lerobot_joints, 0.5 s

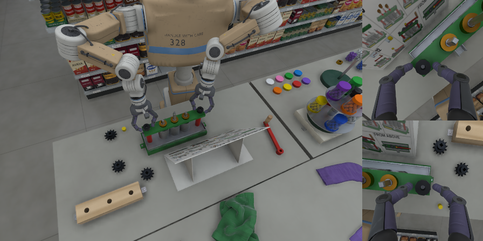R joints 108 43 -114 117 -65 -7 -123, 410 -269 178, 26 7 -96, 26 -97 0, 42, tips 0 -29 146, 0 29 147. L joints 117 -8 -120 105 -49 3 -97, 358 3 177, 22 -13 -97, -49 -87 1, 42, tips 0 30 146, 0 -29 147. Torso joints 595. Base. Camera 885 -230 944, -52 14 -84, 20 98 3
{"right_j1.pos": 108.2, "right_j2.pos": 43.2, "right_j3.pos": -114.2, "right_j4.pos": 117.0, "right_j5.pos": -65.4, "right_j6.pos": -6.9, "right_j7.pos": -123.1, "right_grip.pos": 33, "right_thumb_x.pos": 0.0, "right_thumb_y.pos": -29.4, "right_thumb_z.pos": 146.1, "right_index_x.pos": 0.0, "right_index_y.pos": 29.3, "right_index_z.pos": 146.9, "left_j1.pos": 116.8, "left_j2.pos": -8.4, "left_j3.pos": -119.7, "left_j4.pos": 104.7, "left_j5.pos": -49.2, "left_j6.pos": 2.5, "left_j7.pos": -96.6, "left_grip.pos": 33, "left_thumb_x.pos": 0.0, "left_thumb_y.pos": 29.5, "left_thumb_z.pos": 146.4, "left_index_x.pos": 0.0, "left_index_y.pos": -29.1, "left_index_z.pos": 146.9, "t1.pos": 595.2, "forward.pos": 0.0, "left.pos": 0.0, "turn_left.pos": 0.0}

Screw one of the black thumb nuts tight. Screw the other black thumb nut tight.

{"right_j1.pos": 108.1, "right_j2.pos": 33.9, "right_j3.pos": -114.7, "right_j4.pos": 100.7, "right_j5.pos": -71.4, "right_j6.pos": 9.8, "right_j7.pos": -129.3, "right_grip.pos": 34, "right_thumb_x.pos": 0.0, "right_thumb_y.pos": -29.6, "right_thumb_z.pos": 146.1, "right_index_x.pos": 0.0, "right_index_y.pos": 29.8, "right_index_z.pos": 146.9, "left_j1.pos": 115.6, "left_j2.pos": -13.5, "left_j3.pos": -121.4, "left_j4.pos": 88.1, "left_j5.pos": -52.2, "left_j6.pos": 23.6, "left_j7.pos": -105.6, "left_grip.pos": 34, "left_thumb_x.pos": 0.0, "left_thumb_y.pos": 29.8, "left_thumb_z.pos": 146.4, "left_index_x.pos": 0.0, "left_index_y.pos": -29.2, "left_index_z.pos": 146.8, "t1.pos": 595.2, "forward.pos": 0.0, "left.pos": 0.1, "turn_left.pos": 0.0}
